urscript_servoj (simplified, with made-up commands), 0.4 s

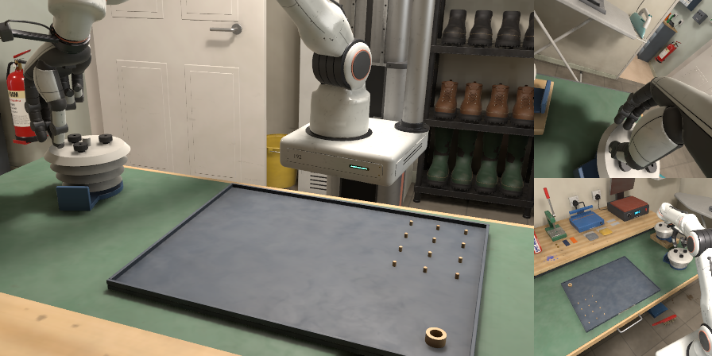R joints 17 40 64 -67 96 74, 676 -329 955, 3 -1 -100, -36 -93 0, 33, tips 21 39 177, 33 94 178, 9 94 178, -14 57 93, -30 56 84. Torso joints 440. Base. Camera 1359 528 1263, -81 -46 -36, -50 87 0
servoj([0.2966, 0.6973, 1.1143, -1.1631, 1.6774, 1.2849])
rq_move(193)
set_thumb([0.021, 0.039, 0.177])
set_index([0.033, 0.094, 0.178])
set_middle([0.009, 0.094, 0.178])
set_ring([-0.014, 0.057, 0.093])
set_little([-0.030, 0.056, 0.084])
set_torso([0.440])
set_base([0.000, 0.000, 0.0000])

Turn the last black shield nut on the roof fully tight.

servoj([0.3166, 0.5029, 1.3866, -1.0353, 1.2637, 1.1352])
rq_move(194)
set_thumb([0.021, 0.039, 0.176])
set_index([0.033, 0.093, 0.178])
set_middle([0.009, 0.094, 0.177])
set_ring([-0.015, 0.057, 0.094])
